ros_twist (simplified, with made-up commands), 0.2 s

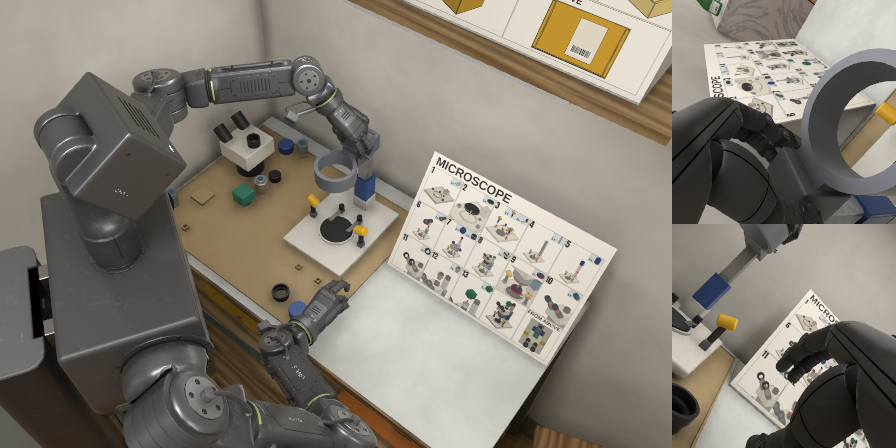R 397 142 88, 58 32 -75, 62 42 66, 55, tips 13 6 104, 20 73 105, 5 73 106, -8 34 55, -18 32 50. L 534 402 258, 25 16 -96, -49 87 2, 38, tips 13 -12 105, 21 -63 106, 4 -63 105, -8 -36 47, -18 -35 43. Base. Camera 149 -554 1278, 21 59 -78, 94 -34 0

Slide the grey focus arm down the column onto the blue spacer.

right_twist: {linear: {x: 0.000, y: 0.000, z: 0.000}, angular: {x: 0.00, y: 0.00, z: 0.00}}
right_gripper: {position: 0.055}
right_thumb: {thumb_x: 0.000, thumb_y: 0.000, thumb_z: 0.000}
right_index: {index_x: 0.000, index_y: 0.000, index_z: 0.000}
right_middle: {middle_x: 0.000, middle_y: 0.000, middle_z: 0.000}
right_ring: {ring_x: 0.000, ring_y: 0.000, ring_z: 0.000}
right_little: {little_x: 0.000, little_y: 0.000, little_z: 0.000}
left_twist: {linear: {x: -0.001, y: -0.002, z: -0.148}, angular: {x: 0.00, y: 0.04, z: 0.00}}
left_gripper: {position: 0.023}
left_thumb: {thumb_x: 0.000, thumb_y: 0.000, thumb_z: 0.000}
left_index: {index_x: 0.000, index_y: 0.000, index_z: 0.000}
left_middle: {middle_x: 0.000, middle_y: 0.000, middle_z: 0.000}
left_ring: {ring_x: 0.000, ring_y: 0.000, ring_z: 0.000}
left_little: {little_x: 0.000, little_y: 0.000, little_z: 0.000}
cmd_vel: {linear: {x: 0.000, y: 0.000}, angular: {z: 0.00}}
